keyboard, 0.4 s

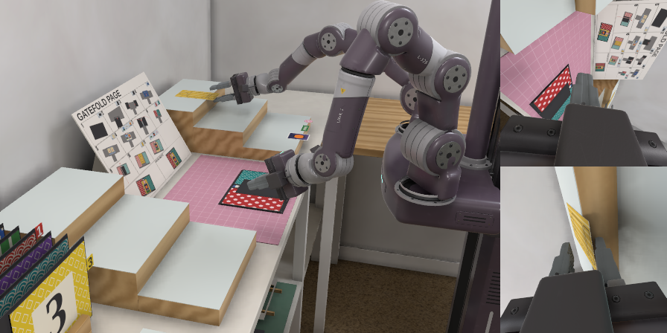R -107 563 1843, -93 28 24, 27 96 -7, 32. L 22 557 1133, -67 50 54, -39 -87 32, 0. Base. Camera 713, 1 41 91, 100 -2 0

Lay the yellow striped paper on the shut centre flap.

R> d1 r1 x32
